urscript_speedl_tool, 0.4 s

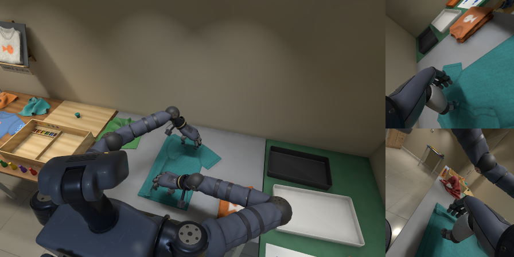R -157 941 508, -32 94 12, -88 -34 33, 43, tips 15 18 124, 21 76 125, 4 76 125, -12 76 122, -28 78 109. L -33 934 764, -8 100 2, -95 -8 30, 43, tips 15 -18 124, 21 -76 125, 4 -76 125, -13 -76 122, -27 -78 109. Base. Camera 1020, -1 72 69, 100 2 0

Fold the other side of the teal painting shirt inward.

speedl(in_tool([-0.004, -0.035, -0.023, 0.04, -0.01, 0.05]), a=5) # right
rq_move(141) # right
set_thumb([0.000, 0.000, 0.000]) # right
set_index([0.000, 0.000, 0.000]) # right
set_middle([0.000, 0.000, 0.000]) # right
set_ring([0.000, 0.000, 0.000]) # right
set_little([0.000, 0.000, 0.000]) # right
speedl(in_tool([0.003, 0.009, -0.007, 0.02, 0.00, 0.00]), a=5) # left
rq_move(140) # left
set_thumb([0.000, 0.000, 0.000]) # left
set_index([0.000, 0.000, 0.000]) # left
set_middle([0.000, 0.000, 0.000]) # left
set_ring([0.000, 0.000, 0.000]) # left
set_little([0.000, 0.000, 0.000]) # left
set_base([0.000, 0.000, 0.000])
